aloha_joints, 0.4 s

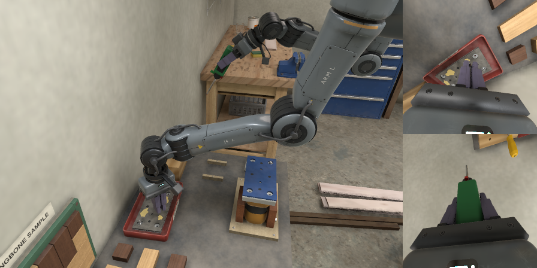R joints 11 12 -33 112 -15 -65 30, 532 -14 1214, 68 32 -66, -43 90 0, 46. L joints 10 0 31 67 20 -74 -63, 409 446 906, 0 1 -100, 23 97 1, 8. Torso joints 725. Base. Camera -82 817 1564, 55 -63 -55, -75 -66 0
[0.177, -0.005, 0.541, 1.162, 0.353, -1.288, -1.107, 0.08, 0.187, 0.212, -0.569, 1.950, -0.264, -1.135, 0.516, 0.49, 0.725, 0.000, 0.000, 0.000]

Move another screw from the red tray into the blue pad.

[-0.009, -0.023, 0.293, 1.550, 0.509, -1.527, -1.034, 0.00, 0.186, 0.214, -0.570, 1.953, -0.262, -1.136, 0.516, 0.39, 0.725, 0.000, 0.000, 0.000]
